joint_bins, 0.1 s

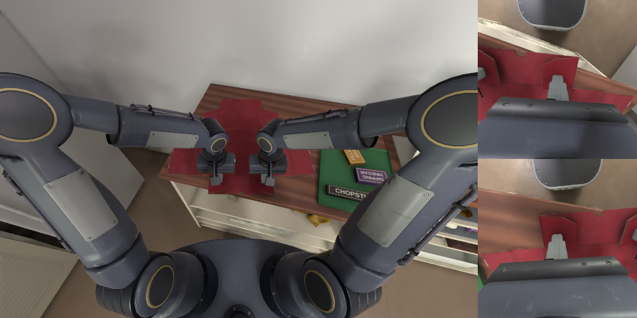R joints -16 27 10 118 -30 50 48, 365 -88 824, -1 0 -100, 0 100 0, 0. L joints -9 29 23 116 -36 53 57, 365 68 827, 0 -1 -100, -1 100 -1, 0. Torso joints 402. Base. Head 0 55. Camera 45 0 1405, 57 0 -82, 0 -100 0

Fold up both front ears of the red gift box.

127 121 130 125 132 137 125 0 130 125 130 117 136 142 119 83 128 128 128 128 128 128
